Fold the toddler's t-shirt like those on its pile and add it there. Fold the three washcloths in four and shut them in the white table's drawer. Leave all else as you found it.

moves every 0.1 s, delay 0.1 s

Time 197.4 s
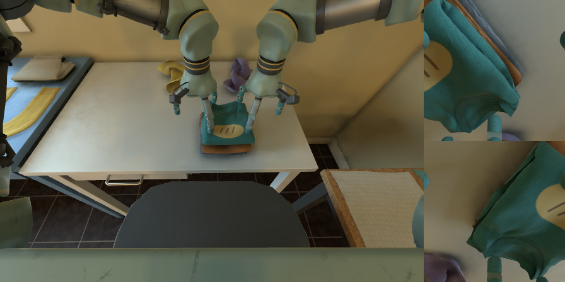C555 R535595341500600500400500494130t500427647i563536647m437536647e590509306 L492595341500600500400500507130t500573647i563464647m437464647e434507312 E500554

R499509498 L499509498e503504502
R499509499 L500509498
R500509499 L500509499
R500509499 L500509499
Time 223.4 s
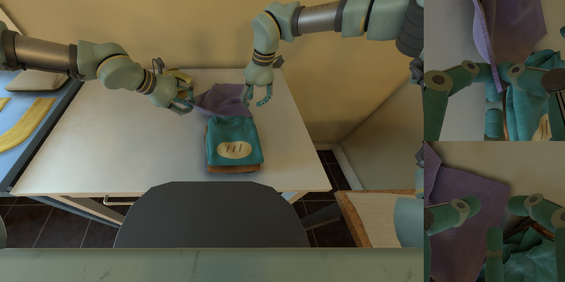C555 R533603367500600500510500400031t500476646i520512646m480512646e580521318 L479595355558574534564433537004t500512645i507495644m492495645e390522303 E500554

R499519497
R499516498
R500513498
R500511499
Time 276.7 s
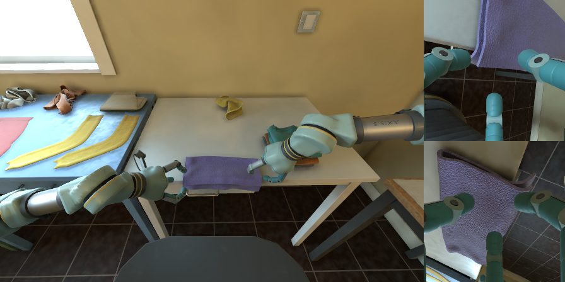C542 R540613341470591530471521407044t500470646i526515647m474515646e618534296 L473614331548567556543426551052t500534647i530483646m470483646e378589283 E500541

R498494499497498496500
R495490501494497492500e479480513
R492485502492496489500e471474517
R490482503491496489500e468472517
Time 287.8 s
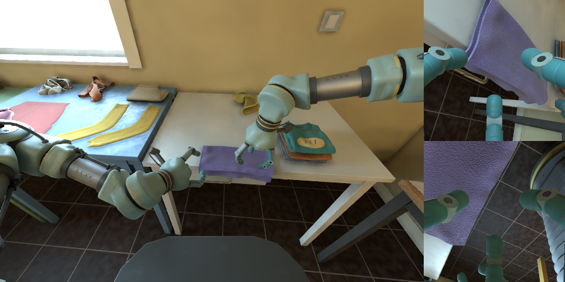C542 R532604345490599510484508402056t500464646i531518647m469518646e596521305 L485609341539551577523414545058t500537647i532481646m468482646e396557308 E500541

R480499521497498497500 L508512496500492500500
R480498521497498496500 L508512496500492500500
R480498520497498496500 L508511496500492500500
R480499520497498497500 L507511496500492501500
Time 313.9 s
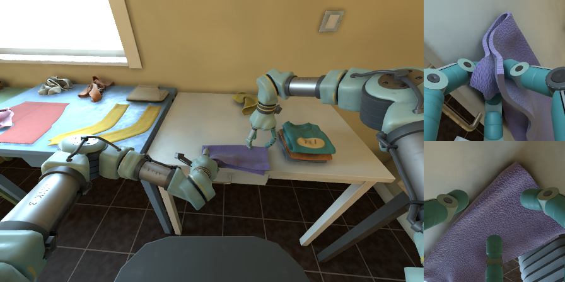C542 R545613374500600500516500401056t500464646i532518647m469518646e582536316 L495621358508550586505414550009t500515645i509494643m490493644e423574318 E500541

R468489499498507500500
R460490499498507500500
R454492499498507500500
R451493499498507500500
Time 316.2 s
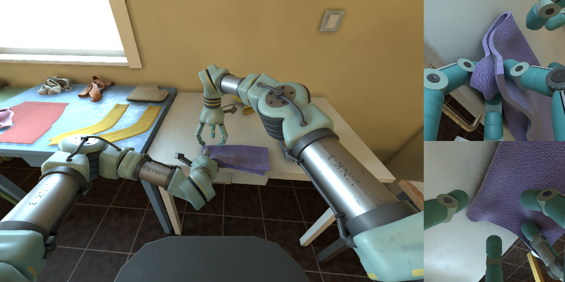C542 R500612375499599490490490401056t500464646i531518647m469518646e536545320 L495621358508550586505414550009t500515645i509494643m490493644e424574318 E500541

hold
R502499497
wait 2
R501501497
R500503496
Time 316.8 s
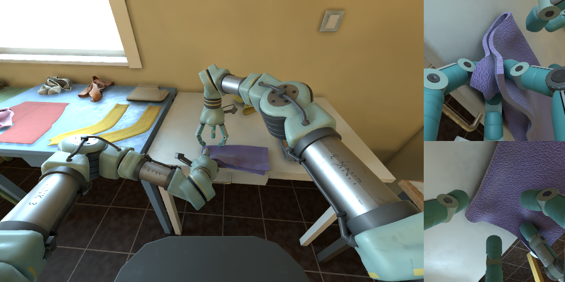C542 R501612375499599490490490401056t500464646i531518647m469518646e537544320 L495621358508550586505414550009t500515645i509494643m490493644e424574318 E500541

R499507495
R498510494
R498512495
R498513495
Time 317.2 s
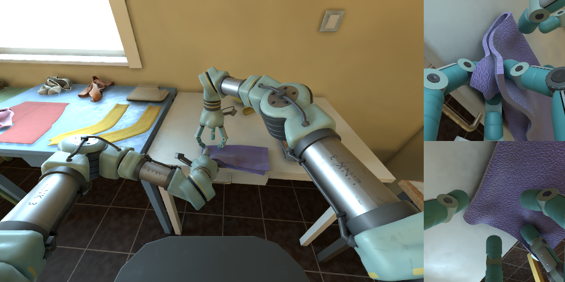C542 R500614374499599490490490401056t500464646i531518647m469518646e538545321 L495621358508550586505414550009t500515645i509494643m490493644e424574318 E500541

R499512497
R500511497
R501508498
R501506497
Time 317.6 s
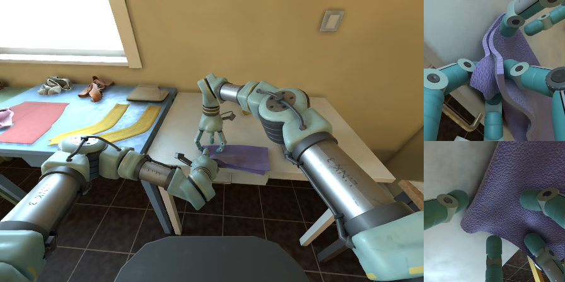C542 R499619374499599490490490401056t500464646i531518647m469518646e537548321 L495621358508550586505414550009t500515645i509494643m490493644e424574318 E500541

R501505497
R501503497
hold
R501500498
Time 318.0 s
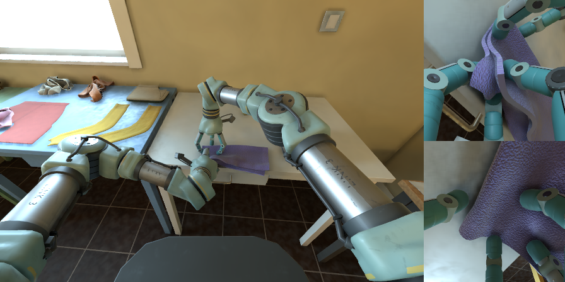C542 R499621374499599490490490401056t500464646i531518647m469518646e537550321 L495621358508550586505414550009t500515645i509494643m490493644e424574318 E500541

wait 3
Ri499499499
Rt500503499i495496498m505498499
R501499497t500502500i499499500m502499500
Rt500504499i495497499m505497499
Rt500500501i501501501m500500501
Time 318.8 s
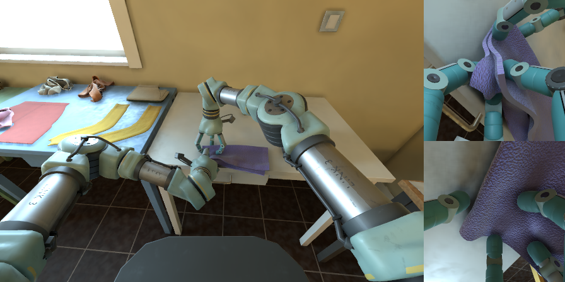C542 R499621374499599490490490401051t500466646i528516646m471517646e537550321 L495621358508550586505414550009t500515645i509494643m490493644e424574318 E500541

hold
Ri501501501
Rt500504499i495497499m505497499
R501499497t500504500i497498500m503498500
Rt500503499i497498499m504498499
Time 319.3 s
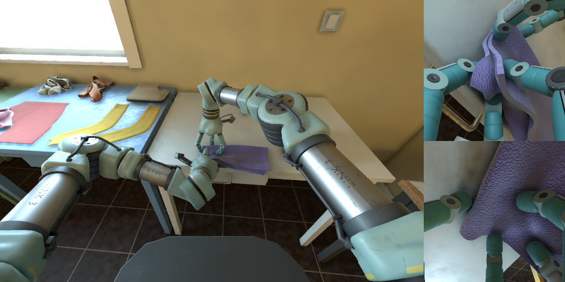C542 R499621374499599490490490401047t500468646i527516646m473516646e538550321 L495621358508550586505414550009t500515645i509494643m490493644e424574318 E500541

R501499496t500506499i493496498m508495498
Rt500502499i497499499m503498499
R501499497t500505499i493496498m507496498
Rt500507498i491495497m509495497
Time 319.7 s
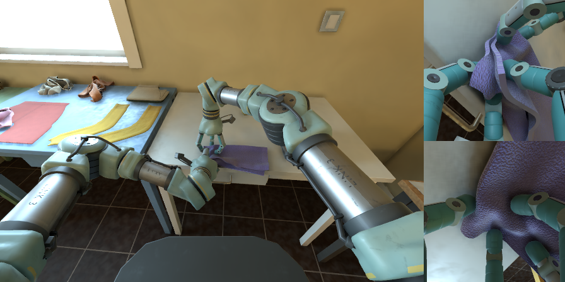C542 R499621373499599490490490401038t500473645i523513645m477513645e538549321 L495621358508550586505414550009t500515645i509494643m490493644e424574318 E500541

hold
R501499497t500507498i492495497m508495497
Rt500505499i494496498m506497498
Rt500503500i496498500m503498500
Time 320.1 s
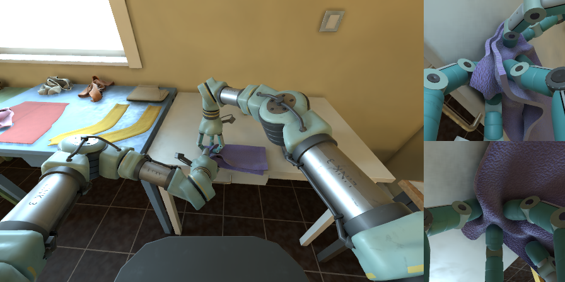C542 R499621373499599490490490401019t500480643i515509643m486508642e538549321 L495621358508550586505414550009t500515645i509494643m490493644e424574318 E500541

R501498497t500500501i499500501m500500501
Ri500500501
R501499497t500499501i501500501m498501501
R501499497t500499501i502501501m497502502
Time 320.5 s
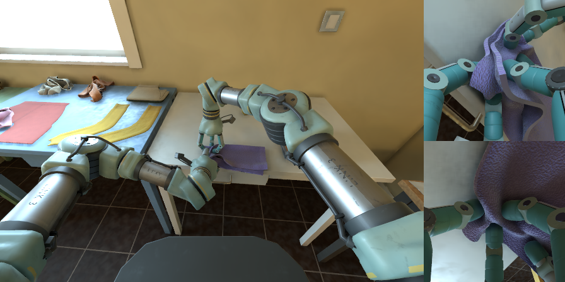C542 R499621373499599490490490401019t500481645i514508644m486508643e539549321 L495621358508550586505414550009t500515645i509494643m490493644e424574318 E500541

Rt500500501i500500501m499501502
R500499497t500504499i496497499m504498499
R500499496t500506498i493496497m507496497
Rt500508497i491495496m509495496
Rt500507497i491495496
Rt500506498i493496497
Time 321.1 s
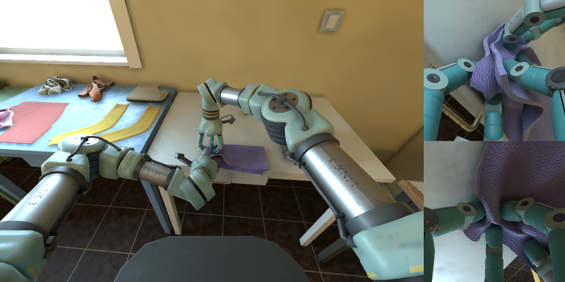C542 R499621373499599490490490401013t500484644i512507643m489506643e539549321 L495621358508550586505414550009t500515645i509494643m490493644e424574318 E500541

Rt500504499i495497498m505498498
Rt500506498i493496497m507496497
R501499497i492495496m508496496
Rt500507497i491495496
hold
R501499497m508496496
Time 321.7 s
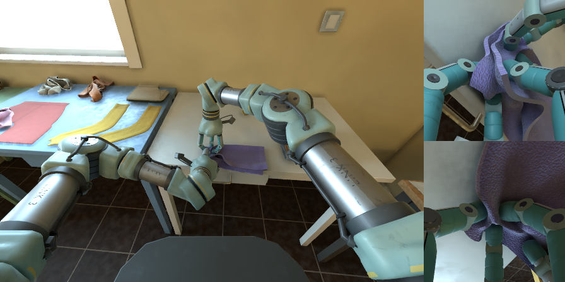C542 R499621372499599490490490401011t500485644i511507644m489506644e540549321 L495621358508550586505414550009t500515645i509494643m490493644e424574318 E500541

hold
Rt500507497
R501499497
R501499496i491495495
R501499495
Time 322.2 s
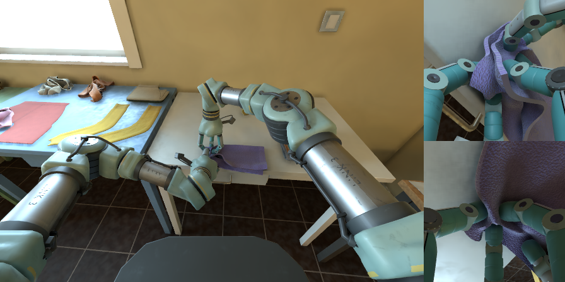C542 R499621372499599490490490401011t500485645i511507644m489506644e540548321 L495621358508550586505414550009t500515645i509494643m490493644e424574318 E500541

hold
hold
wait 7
R501498498500500501500 L501497499501501502500
R501496498 L502494499501502504500
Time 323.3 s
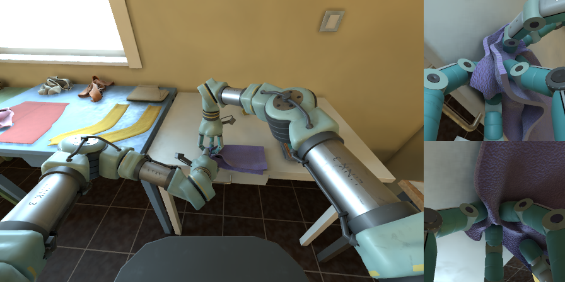C542 R499621371499599490490490401011t500485645i511507644m489506644e541548321 L495621358508550586505414550009t500515645i509494643m490493644e424574318 E500541

R502492498500500502500 L503491498501504507500
R503489498500500503500 L503488498501506509500
R505486498500500504500 L504485498501508512500
R505485498501500505500 L504483499501509514500
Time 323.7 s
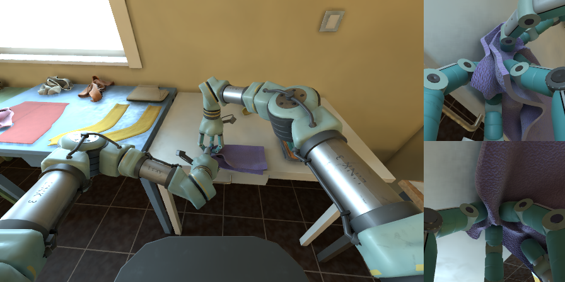C542 R499619371497599490491490401010t500486644i511507644m489506644e543547321 L496619357508550586513414549009t500515645i509494643m490493644e425572318 E500541

R505485499501500505500 L505482499502509515500
R505485499501500505500 L505482499502509515500
R506485499500500504500 L506482499502509515500
R507486498500500504500 L507483498501509515500
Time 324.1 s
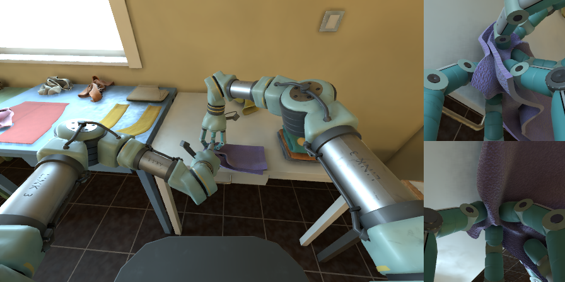C542 R501615372492599491491490401010t500486644i511507644m489506644e548543322 L497614358509550586533417545009t500515645i509494643m490493644e426564320 E500541

R508486498500500505500 L509484498502510515500
R509487498501500505500 L511485498502510515500m506504497
R511487499501500505500 L512485498502510515500
R512488498501500505500 L514485497502509515500
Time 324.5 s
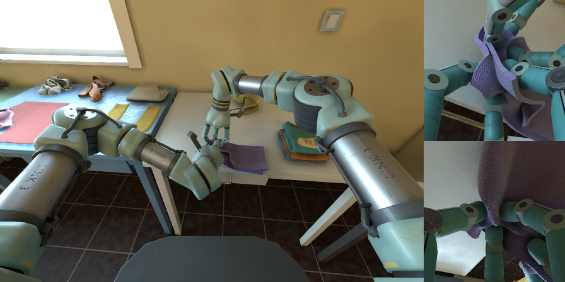C542 R503610372487599491492490401010t500486644i511507644m489506644e554541321 L500609358510550586552423538009t500515645i509494643m490494644e430556321 E500541

R513489498500500505500 L514486497502509515500
R514490498500500504500 L515487497502509515500
R514491498500500504500 L516489498502510515500
R514492499501500504500 L516490498502510515500
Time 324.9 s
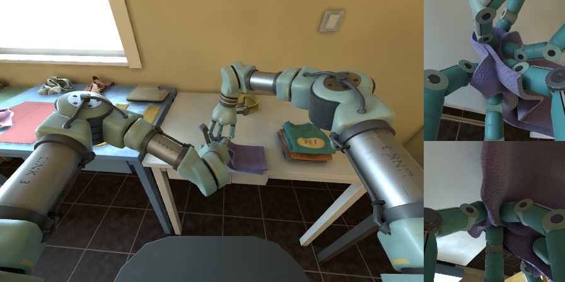C542 R507607371481598491492490401010t500486644i511507644m490506644e561539321 L504604357511550586569434530009t500515645i508493643m489494644e435549322 E500541

R514493498501500505500 L517492497502510515500
R514494498501500505500 L517492496502510515500
R515494498501501505500 L518493496502509515500
R515495498500501504500 L518493497502509515500
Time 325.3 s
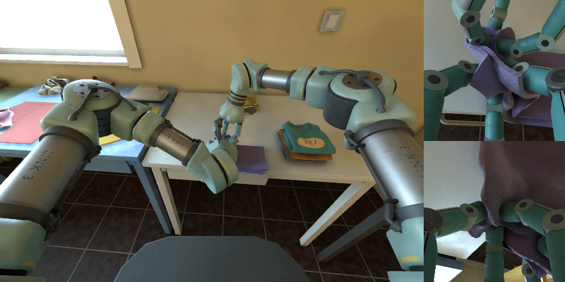C542 R512605371476597492493490401010t500486644i511507644m490506644e568538320 L510602357512550586582447520009t500515645i508493643m489494644e442543322 E500541

R514495498500500504500t500507497 L517494497502509514500
R513496499500500503500 L515494497502508512500
R510497499501500503500m508495495 L512495497501507509500
R506498499 L508496497501505507500i497505498
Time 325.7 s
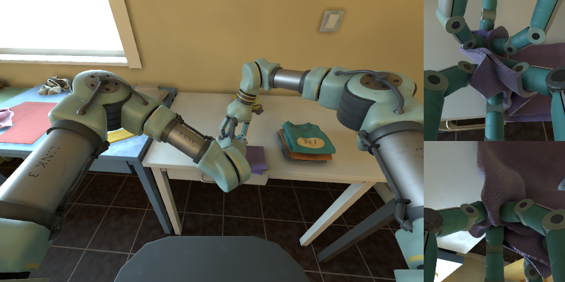C542 R517603371471595492493490401010t500486645i511507644m490506644e575539319 L516600357512550586592461510009t500515645i508493643m489494644e448539321 E500541

R503498499i491494495
Rm508495496 L502497498
R499499499500500500500
L500498498
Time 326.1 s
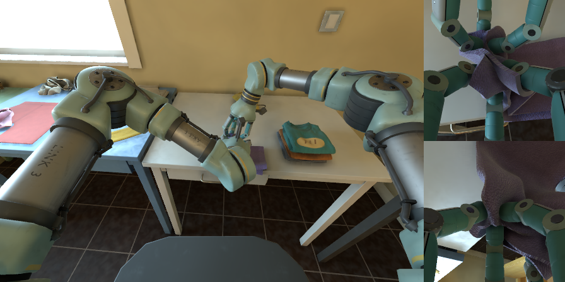C542 R519603371469595493493490401010t500486645i511507644m490506644e577539318 L518600356512550586594468505009t500515645i507492643m489494644e451538321 E500541

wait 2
R500499499 L502498497500501501500
R502500499500500501500 L504499497501503503500
R506500499501500502500 L508499497501505506500
R509501498501500503500 L511500497502506509500
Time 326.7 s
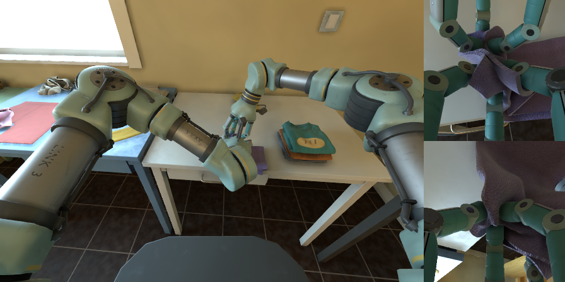C542 R519603371469595492493490401010t500486645i511507644m490506644e578539318 L519600356512550586595469504009t500515645i507492643m489494644e452537321 E500541

R512501498501500504500 L515500496502507512500
R514501498501500504500 L517500496502509513500t500493498
R514501499501500504500 L519501496502510514500
R514502499501500504500 L518501496502510515500t500493497
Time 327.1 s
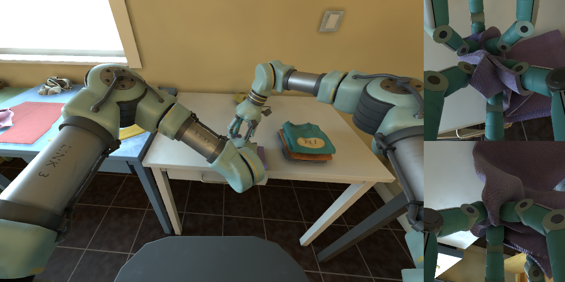C542 R523603371465593493494490401010t500486645i511507644m490506644e583540316 L524600356513550586598482496010t500515645i507492643m489494644e457536320 E500541

R513502499500500505500 L517502496503510515500t500493496i496506497m508505496
R513503499500500505500 L516502496503510515500
R512503499500501505500 L516503496503510514500t500493497
R511505499501501504500 L516505496502510514500
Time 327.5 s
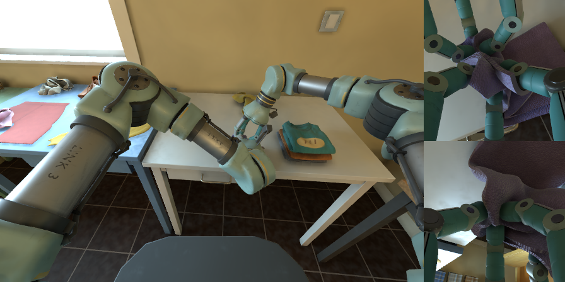C542 R528604371460591493495490401010t500486645i511507644m491507644e589542315 L529601356513550586599500485010t500514646i507491643m489493645e463535319 E500541

R511506499501500504500 L515507496502510514500
R510507499501500504500 L515508496503510515500
R509508499501500504500 L514509496503510515500e511515500
R508508499501500505500 L513510496503510515500e506519502
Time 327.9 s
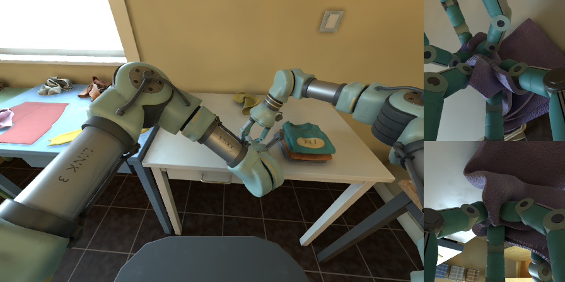C542 R532606371455589494495490401010t500487645i512507644m491507644e593545313 L534604356514550585595517474010t500514646i506490643m489493645e469535317 E500541

R506509500501500505500 L510511496502510514500e505519502
R505508500501500505500 L508511496502510514500e507512500
R504509500501501504500 L507511496502511515500e508509499
R503509500501501504500 L506512496503511515500t500493497e510508498
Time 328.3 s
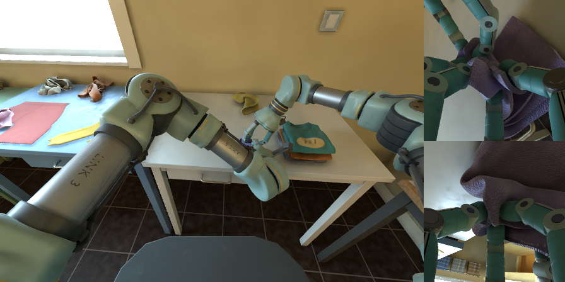C542 R535609371450587494496491401010t500487645i512507644m491507644e597549311 L538608355515550585587535465010t500514646i506490643m489493645e472540317 E500541

R502510500501500505500 L505513497503510515500i497508498m509505496e510509498
R502510501501500505500 L504513497503510514500e505512500
R501510500500500504500 L504513497502509513500t500493496e501518502
R501508500500500504500 L503511497502509512500t500492496i497508497m510506495e500516502
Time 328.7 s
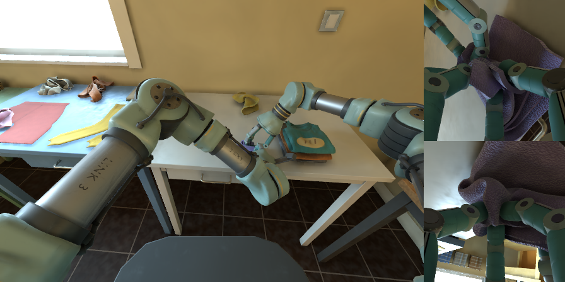C542 R537613371446584495496491400010t500487645i512507644m491507644e599553311 L540612355516550585574551457010t500513646i505490644m488493646e475542317 E500541

R499506500 L503508497502507509500e501512501
R499503500 L502506496501505507500
R498501500501501501500
hold
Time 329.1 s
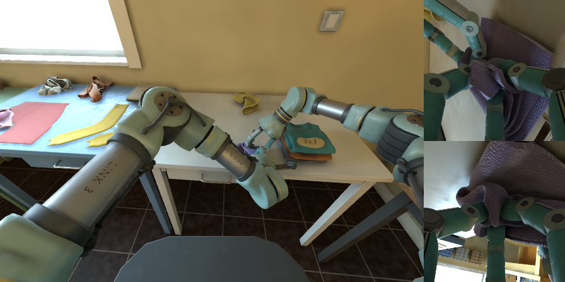C542 R538615371443582495497491400010t500487644i512507644m491507644e600555310 L541616355517550585564561452009t500513646i505490644m488494646e475546317 E500541

hold
hold
hold
R498499500500500499500t500503499i493496497m503496498 L500500497
R498499501500500497500t500497501i499500500m496500501
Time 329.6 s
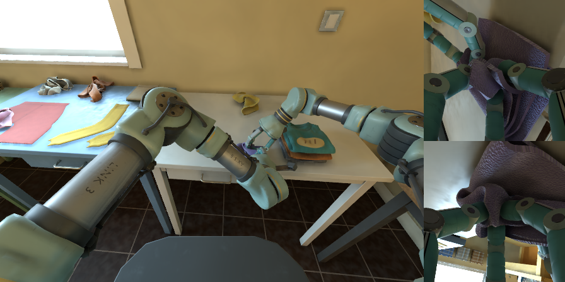C542 R538615371442582495496492400010t500487644i513507645m491507644e600556310 L541616355516550585562562452009t500513646i505490644m488493646e475546317 E500541

R499499502501500496500t500493502i504503502m492502503
R499499502501501495500t500493502i505503502m491503503
R500498502501501494500t500494501i504502501m491502502
R500498502501501494500t500498500m492501501 Li497508497
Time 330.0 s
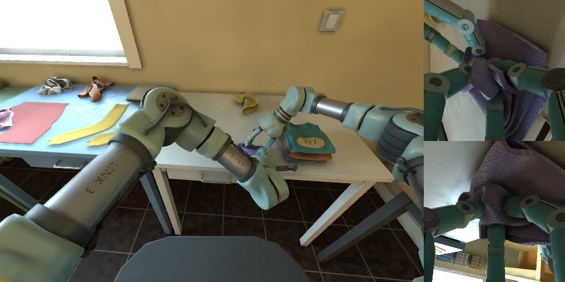C542 R539616372446584496495492400023t500480647i518510647m486510646e599555310 L541616355517550585562561452009t500513646i505491644m488494646e476546317 E500541

R500498502501501494500t500496500i504502500m491502501 L499499499
R500499501501501493500t500491500i509505500m486505501
R501498502501501492500i509505499m486506500
R502498502501501492500i505503500m489505500
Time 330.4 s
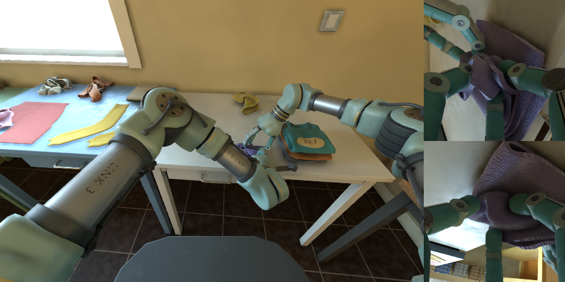C542 R539616373453588498494494400040t500473647i524514647m474514647e597552311 L541616355517550585562561451008t500513646i506492644m488494646e476546317 E500541

R502498502501501492500i501501500m498502500
R502498502501501492500m504499500
R501498502501501491500m506498500
R502497502501501491500
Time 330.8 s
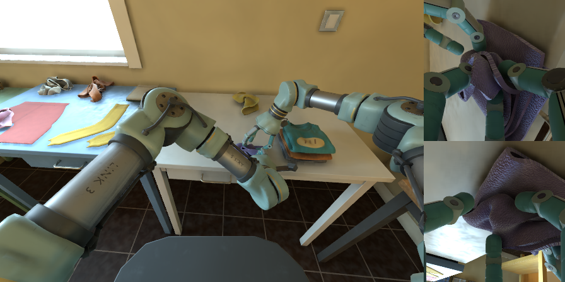C542 R540615375461592499492496400048t500470647i527516647m470516647e595549312 L541616355517550585562561451008t500513646i506492644m488494646e476546317 E500541

R503498501500501491500
R506497500501500492500
R509497500501500492500
R512498499501500492500
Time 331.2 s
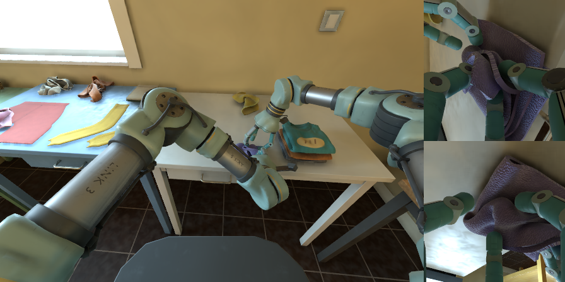C542 R542615375471596500491497400045t500470647i527515647m473515647e592546314 L541616355517550585562561451008t500513646i506492644m488494646e476546317 E500541

R513498498501500492500
R513498498501500492500
R512497498501501492500
R509497499500501491500
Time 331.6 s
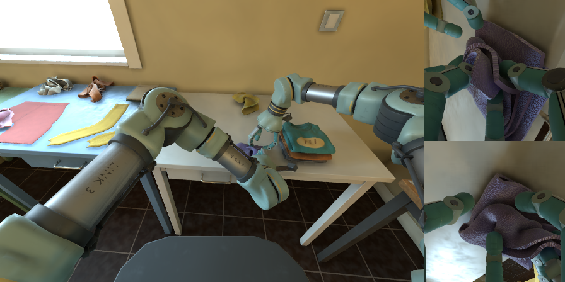C542 R547615375479598501491499400045t500470647i527515647m473515647e592544313 L541616355517550585562561451008t500513646i506492644m488494646e476546317 E500541

R505495501500500491500m501500500
R501489502500500491500
R499483503500500491500
R499477504499500492500
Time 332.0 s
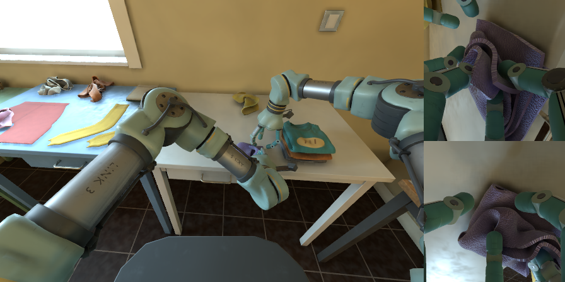C542 R550613376490599501490500401045t500470647i527515647m474515647e589541314 L541616355517550585562561451008t500513646i506492644m488494646e476546317 E500541

R499474506499500492500
R498473508499500493500
R496474509
R493475511500500497500
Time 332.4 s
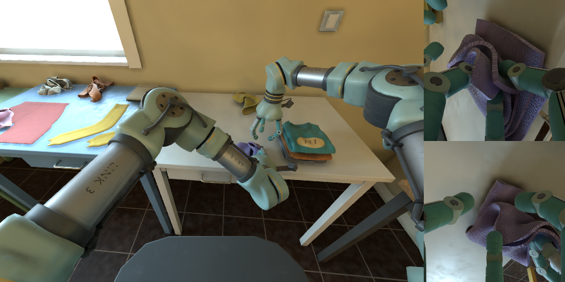C542 R550605379499600500490500401045t500470647i527515647m474515647e583535316 L541616355517550585562561451008t500513646i506492644m488494646e476546317 E500541

R490475514
R488477514
R488479513
R490484510
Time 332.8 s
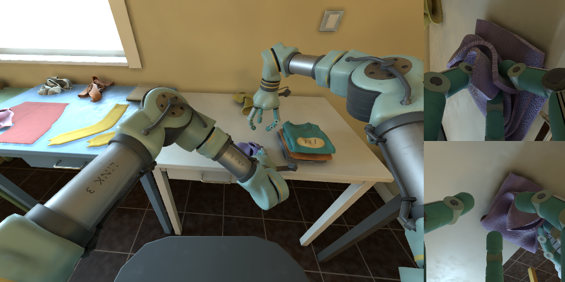C542 R547597384500600500490500401045t500470647i527515647m474515647e574532318 L541616355517550585562561451008t500513646i506492644m488494646e476546317 E500541

R493488506
R495493503
hold
hold
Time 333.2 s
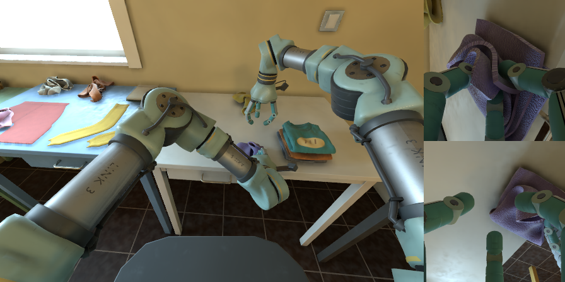C542 R545594387500600500490500401045t500470647i527515647m474515647e567532319 L542616355517550585562561451008t500513646i506492644m488494646e476546317 E500541

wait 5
R498499498
hold
hold
hold
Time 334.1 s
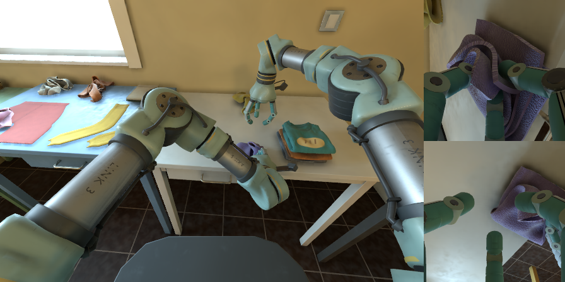C542 R544594387500600500490500401045t500470647i527515647m474515647e566532319 L542616355517550585562561451008t500513646i506492644m488494646e476546317 E500541

hold
R498499496500501499500
R497500495501503497500
R494502494501506495500
R492503492501509493500
R489504491502511491500
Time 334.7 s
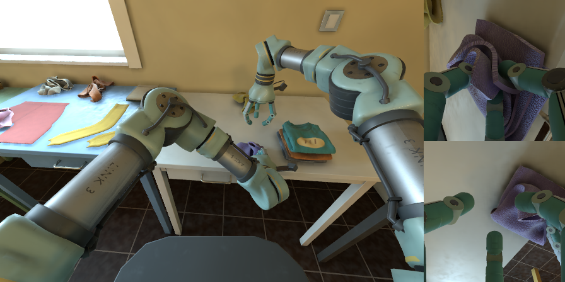C542 R544594386503600500487501401045t500470647i527515647m474515647e566532319 L542616355517550585562561451008t500513646i506492644m488494646e476546317 E500541

R487505489502512489500 L498499499
R486506489502513489500
R486506488502513489500
R486506489502514489500 L498499499
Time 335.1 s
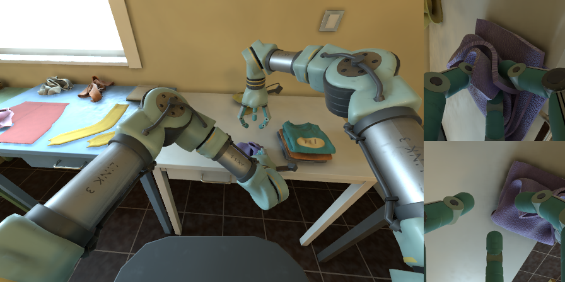C542 R540596383514599501474505404045t500470647i527515647m474515647e562530319 L541616355517550585562561451008t500513646i506492644m488494646e476546317 E500541

R486506489502513488500
R488507490502513488500 L498498498
R489507490502513488500 L498498498
R491508491502514489500 L498498499
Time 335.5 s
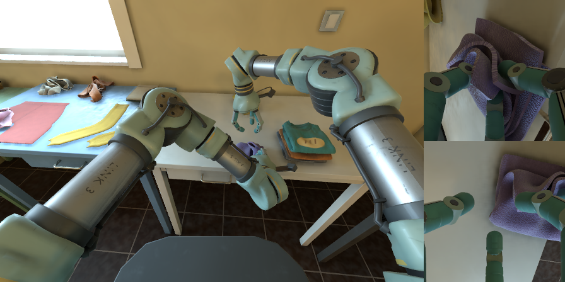C542 R536599380528596500460512409045t500470647i527515647m474515647e554530319 L541617355517550585562561451008t500513646i506492644m488494646e476546317 E500541

R492508492502513489500e473519503 L498499499
R495509493501510491500e480521503 L497499499
R497510494501507494500 L497499499
R499513493 L497499499
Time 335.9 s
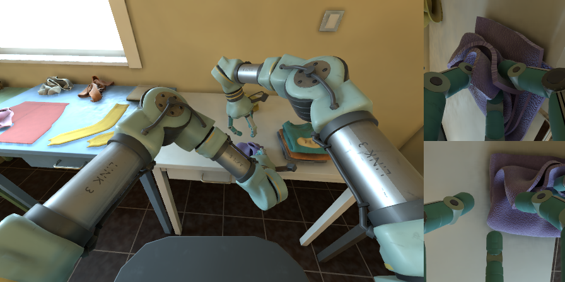C542 R534602378540592497449520416045t500470647i527515647m474515647e547534320 L541616355517550585562561451008t500513646i506492644m488494646e475546317 E500541

R500514494 L496499499
R500516494 L496499499
R500515495 L495499499
R500513495 L496500499
